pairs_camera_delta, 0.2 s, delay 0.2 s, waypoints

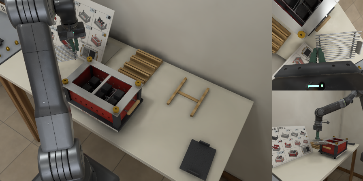R -275 -193 1182, -2 62 78, -96 22 -19, 6. Base. Camera 984, 2 -63 -78

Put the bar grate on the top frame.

position x=+104 y=+50 z=-60 rotation rx=+0.6 ry=-22.4 rz=-27.5 grip=-6 | base forward=+0 left=+0 turn_left=+0.0
